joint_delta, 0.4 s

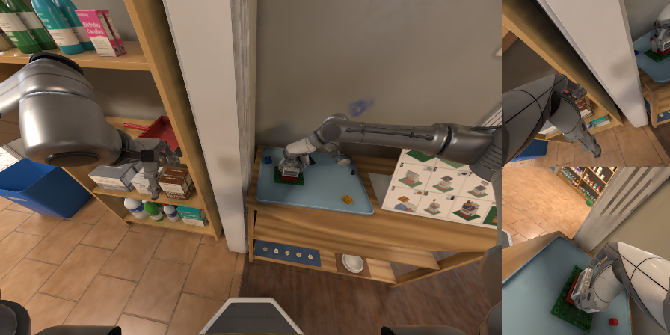R joints 71 63 -76 109 104 -45 -31, 609 -162 68, 1 0 -100, 14 99 0, 38, tips 13 14 134, 16 86 135, 7 48 67, -12 47 60. L joints 58 75 -28 141 -107 98 -108, 432 225 230, 0 0 -100, -100 0 0, 104, tips 9 10 133, 25 -112 135, 6 -113 135, -11 -113 131. Torso joints 621. Base. Camera 136 0 562, 70 0 -71, 0 -100 0

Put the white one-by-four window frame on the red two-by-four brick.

R494496498496494505498485t502544487i506456486m500500500r500500500 L500500500499500500500500 B500500500
